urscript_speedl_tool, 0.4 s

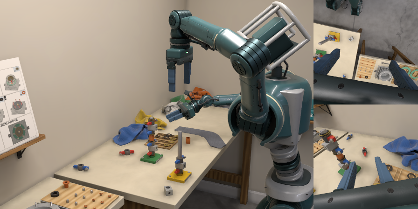R 63 620 1827, -91 36 -22, -24 0 97, 41. L 75 297 1229, 0 100 0, -46 0 -89, 110. Base. Camera 1605, 0 29 96, 100 0 0

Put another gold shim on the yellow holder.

speedl(in_tool([-0.123, 0.006, 0.054, -0.13, -0.32, 0.10]), a=5) # right
rq_move(160) # right
speedl(in_tool([0.000, 0.000, 0.000, 0.00, 0.00, 0.00]), a=5) # left
rq_move(0) # left
set_base([0.000, 0.000, 0.000])
